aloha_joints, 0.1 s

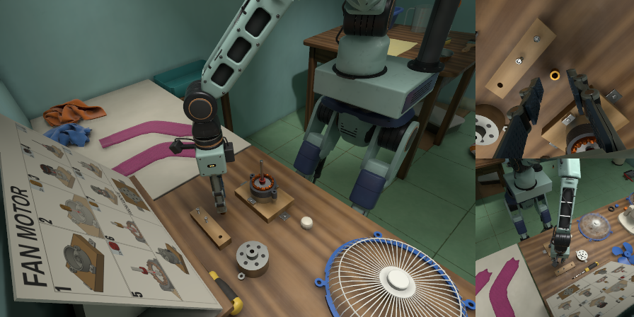R joints -18 54 -32 98 42 41 -1, 545 -47 816, 0 1 -100, -58 -82 -1, 40. Torso joints 380. Base. Camera 789 385 1338, -46 -63 -63, -76 65 -10
[-0.314, 0.941, -0.563, 1.703, 0.732, 0.717, -0.022, 0.29, 0.380, 0.000, 0.000, 0.000]

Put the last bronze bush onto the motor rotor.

[-0.316, 0.974, -0.567, 1.696, 0.771, 0.706, -0.048, 0.29, 0.380, 0.000, 0.000, 0.000]
